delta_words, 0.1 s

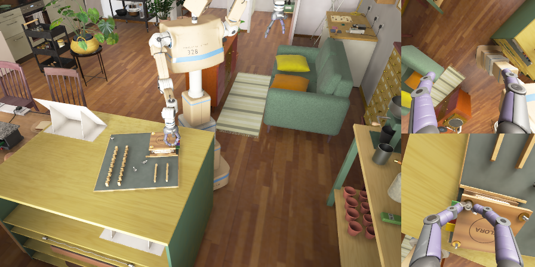R -197 1144 1319, 1 100 0, -97 1 -26, 19, tips 0 -18 147, 0 17 146. L 478 626 1810, 0 100 0, -89 0 -46, 126, tips 0 75 146, 0 -74 147. Base. Camera 1241, -1 63 78, 100 1 0

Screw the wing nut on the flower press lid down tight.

R up 2 cw 17 close 3t500500499i500497500 L right 0 tipaway 0 B500500500
